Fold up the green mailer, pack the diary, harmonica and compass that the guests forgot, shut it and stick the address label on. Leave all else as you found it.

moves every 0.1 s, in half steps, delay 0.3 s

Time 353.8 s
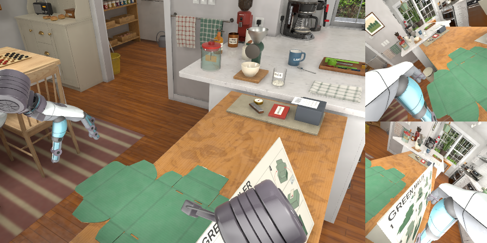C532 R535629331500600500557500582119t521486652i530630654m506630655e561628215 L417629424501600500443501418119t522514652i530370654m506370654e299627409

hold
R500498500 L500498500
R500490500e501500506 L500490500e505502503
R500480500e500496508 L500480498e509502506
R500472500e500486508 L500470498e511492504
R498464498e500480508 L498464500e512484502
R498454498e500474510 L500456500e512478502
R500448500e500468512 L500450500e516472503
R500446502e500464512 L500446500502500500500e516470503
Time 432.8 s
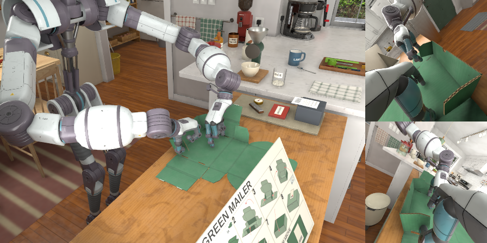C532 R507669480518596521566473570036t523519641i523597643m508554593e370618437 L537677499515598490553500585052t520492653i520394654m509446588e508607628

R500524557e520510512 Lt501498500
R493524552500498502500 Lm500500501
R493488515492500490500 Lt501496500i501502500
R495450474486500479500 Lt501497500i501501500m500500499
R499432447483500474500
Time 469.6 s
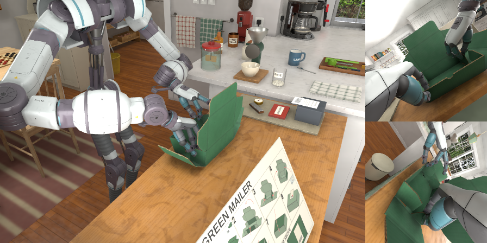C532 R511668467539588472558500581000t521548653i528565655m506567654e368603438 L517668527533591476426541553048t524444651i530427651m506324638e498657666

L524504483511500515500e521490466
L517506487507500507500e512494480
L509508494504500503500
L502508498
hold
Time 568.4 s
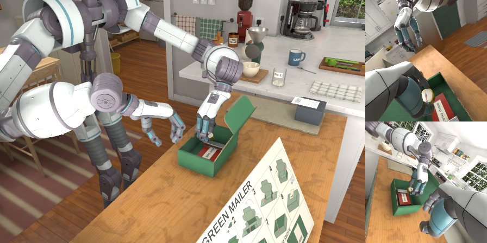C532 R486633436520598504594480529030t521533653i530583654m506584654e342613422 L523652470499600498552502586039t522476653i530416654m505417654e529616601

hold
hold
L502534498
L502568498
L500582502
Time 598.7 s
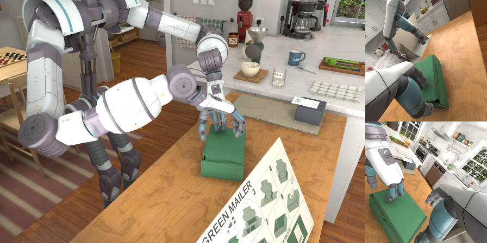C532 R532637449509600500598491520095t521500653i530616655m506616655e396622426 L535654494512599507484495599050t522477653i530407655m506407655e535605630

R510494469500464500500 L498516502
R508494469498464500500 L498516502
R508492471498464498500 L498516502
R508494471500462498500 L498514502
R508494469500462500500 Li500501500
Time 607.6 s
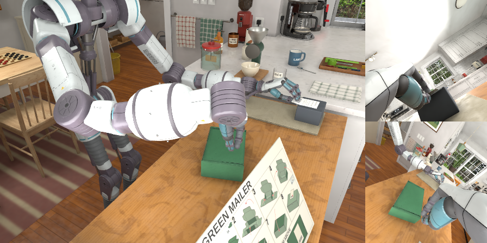C532 R538631427508599507539491592000t521550653i530565655m506563654e425605429 L636660555574547452461588525000t521451652i530434655m506433655e486662641

L521452488506500509500
L523448486506500509500e568422549
L524440484506502511500e575406552
L521436486508502512500e576394548
L521434486509500514500
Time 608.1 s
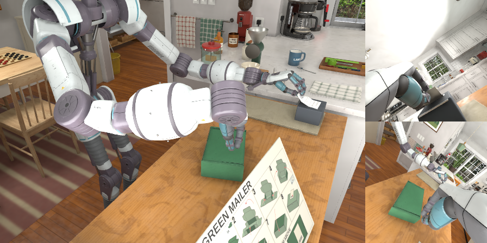C532 R538631427508599507539491592000t521550653i530565655m506563654e425605429 L640650552570555455453583530000t521449652i530435654m506435655e497651652

L521430486507500514500
L503444478506500511500
L477460465505498507500
L443480449502496500500
L419496438498494498500e479548481
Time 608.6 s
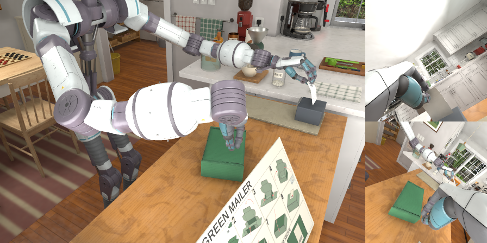C532 R538631427508599507539491592000t521550653i530565655m506563654e425605429 L646632548564565459445576534000t521449652i530435654m506435655e517624662

L409506434497492495500e471564474
L409502434497492493500e468566465
L407504434497492493500e468564459
L407506434497492493500e467562454
L409506434497492495500e466560448
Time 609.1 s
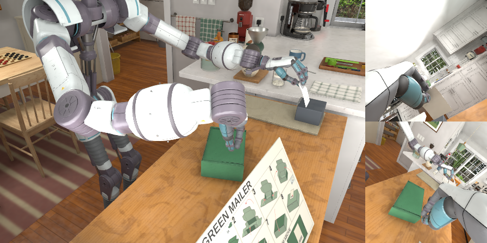C532 R538631427508599507539491592000t521550653i530565655m506563654e425605429 L627629533566565463443576532000t521449652i530435654m506435655e516628659

L409506434497492495500e467556444
L407506434497492493500e466554440
L407510434497492493500e462554437
L409506434497492493500t502484493i499516493m501509495e463550433
L409506434499492494500e461544431
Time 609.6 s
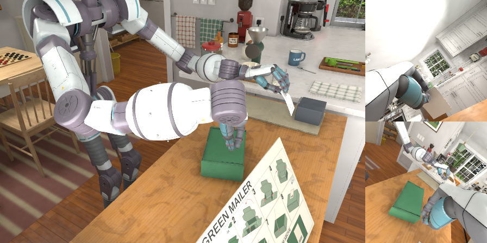C532 R539631427508599507539491592000t521550653i530565655m506563654e425605429 L605630517571561466445579526000t521449652i530435654m506435655e507644647

L409506434499490494500e458542428
L409504434497492493500e456538426
L409510434499492496500e456536428
L409508434499492496500e454532425
L409504434497492493500e453528423
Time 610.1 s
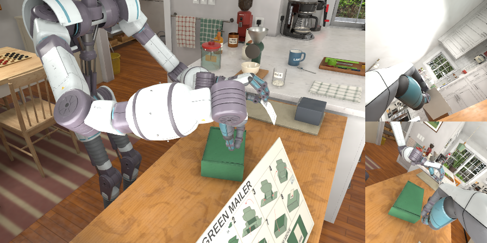C532 R539631427508599507539491592000t521550653i530565655m506563654e425605429 L578631498578555471448583519000t521450651i528436654m506435654e496657629

L409506434497492493500e452524425
L409508434499492494500e452520425
L409504434499492494500e453514423
L409506434499492496500e451510422
L416506440499492496500e453506429
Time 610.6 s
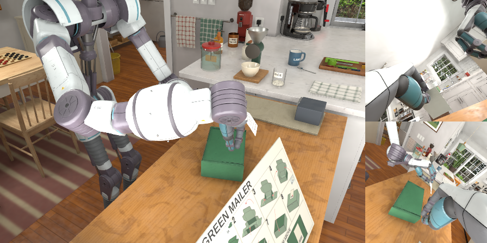C532 R538631427508599507539491592000t521550653i530565655m506563654e425605429 L555633482582551475451586514000t521450651i528436654m506435654e483666608

L448504463
hold
L502502500500500500500
hold
hold
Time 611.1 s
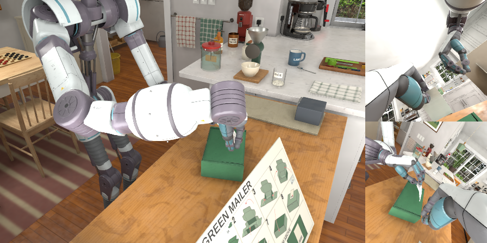C532 R538631426509599507539490592000t521550653i530565655m506563654e425605429 L533634466586547481454588510000t521450651i528436654m506435654e471668590

R509518537 L498534502
R519536573 L495564503
R526546593500498500500 L495576505
R528536592e508530520 L497560504e493506515
R525538585 L491550504e495504513
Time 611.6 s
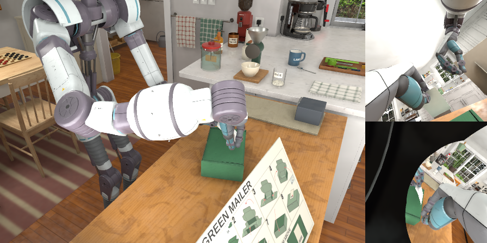C532 R540634432508599507539490592000t521550653i530565655m506563654e425606429 L533639466586547481454588510000t521450651i528436654m506435654e471669591

R521542578 L489538504
R515544566 L488530500t501483494m500508496
R512540551 L492522500
R510540541 L496514501
R507542534
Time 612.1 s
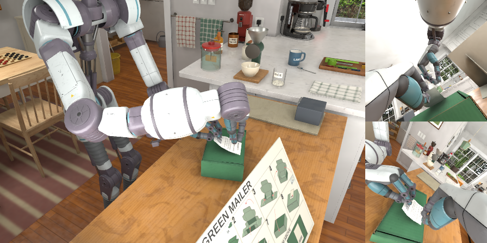C532 R546644453508599506538491592000t521550653i530565655m506563654e428616436 L532653467586547481454588510000t521450651i528436654m506435654e468671595

R504538519 Lt502486495i501514494m501507496
R501538506 Lt501490497i501511495m501505497
R498540500
R500536500 Li500510496m501506497
R500526500t501507498i499494498m500498500 Lt501489497i499511496
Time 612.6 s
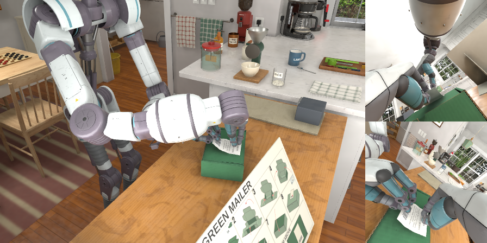C532 R548656464508599507538491592000t521550653i530565655m506563654e428622440 L531656467586547481454588510000t521450652i529436654m505435654e466672596

R500526502t502517494i499487495m500495498 Lt501486495i499512495m501507496
Rt504527489i499480491m501491496 Lt501484494i499514494
Rt504527488i499480491 Lt501483493i499515493m501508496
Lt501487495i499511495m500506497
L503494496t500496499i500504499m500502499
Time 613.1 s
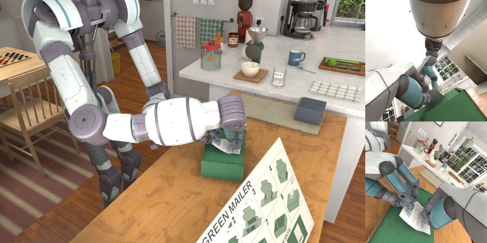C532 R548659464509599506538491592000t520552652i530564655m506562653e428624441 L530656468586547481454588510000t521451652i530436654m506435654e466672596

Rm500493496 L500492498t500501500i501500500m500499500
L500492498i500499500
R504524503 L500494498t500501500m500499500
L500492498i500498500m500498500
R504520503 L500492500t500502500i500497500m500496500
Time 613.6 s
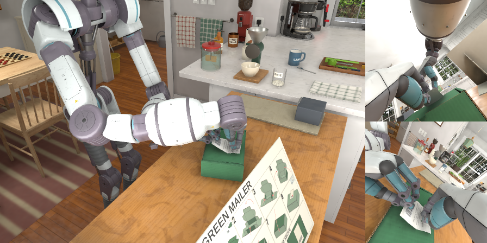C532 R548659463509599506538491592000t520553652i530564655m507561653e428624441 L530656468586547481454588510000t521453653i530435654m506435654e466672596

R501500504 L498492500t500506499i500491500m500491500
R499482504 Lt501511499i500488500m500488500
R491486504 Lt501513499i500488500m500489500
R481502504 Lt501512500
R483526505 Lt500509500
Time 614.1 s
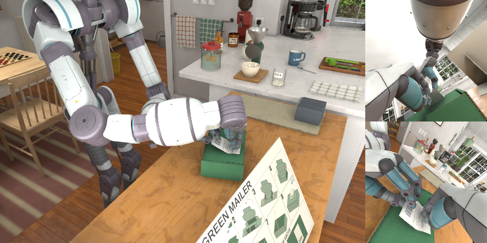C532 R548659464508599506538491592000t520553652i530564654m506561653e428624441 L530655468586547481454588510007t521457653i530431654m506430654e466672596

R494530501 L500502500t500505501
R500522498 Lt500500501
R500524498 Lt500497500
Lt500494500
Lt500494500
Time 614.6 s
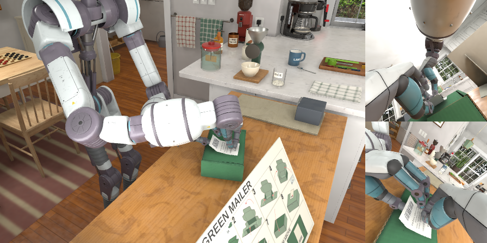C532 R545659465509599507538490592000t520553652i530563654m506561653e425625440 L530654468586547481454588510035t522475653i530419654m506419654e466672596

Lt500494500
hold
hold
hold
L505500497
